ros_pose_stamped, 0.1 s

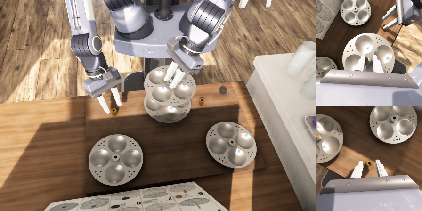R 480 -234 61, 34 24 -91, 59 -81 1, 38. L 465 -41 161, 19 -37 -91, -89 -45 0, 22. Base. Camera 959 -162 754, -56 10 -82, 10 99 6
right_pose: {position: {x: 0.4800, y: -0.2339, z: 0.0607}, orientation: {x: -0.929, y: -0.301, z: -0.206, w: 0.064}}
right_gripper: {position: 0.0383}
left_pose: {position: {x: 0.4653, y: -0.0412, z: 0.1607}, orientation: {x: 0.831, y: -0.513, z: 0.182, w: 0.112}}
left_gripper: {position: 0.0219}
base: {forward: 0.0000, left: 0.0000, turn_left: 0.000}

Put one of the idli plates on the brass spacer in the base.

right_pose: {position: {x: 0.4804, y: -0.2335, z: 0.0449}, orientation: {x: -0.929, y: -0.300, z: -0.205, w: 0.068}}
left_pose: {position: {x: 0.4642, y: -0.0407, z: 0.1236}, orientation: {x: 0.831, y: -0.513, z: 0.182, w: 0.112}}
left_gripper: {position: 0.0139}
base: {forward: 0.0000, left: 0.0001, turn_left: 0.000}
